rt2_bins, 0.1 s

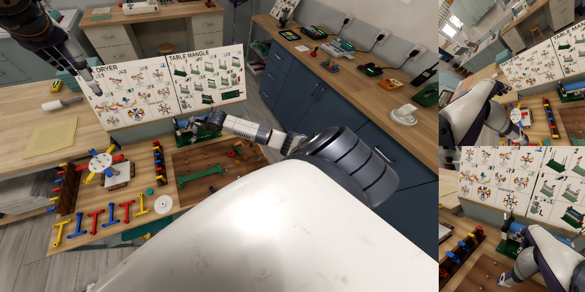R 566 -213 170, 13 51 -85, 97 -25 0, 61, tips 15 -5 124, 15 98 125, 7 43 74, -10 40 66, -21 40 59. L 563 -5 569, 0 0 -100, -100 0 0, 96, tips 15 12 123, 21 -106 124, 4 -106 125, -13 -107 122, -28 -104 102. Base. Head -39 57. Camera 104 -43 782, 42 -34 -84, -63 -78 0

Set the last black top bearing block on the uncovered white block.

0 111 131 121 129 129 134 94 128 128 128 128 128 128 128 128 128 128 128 128 128 128 128 128 128 128 128 128 128 0 128 128 128 128 128 128 128 128 128 128 128 128 128 128 128 128 128 128 128 128
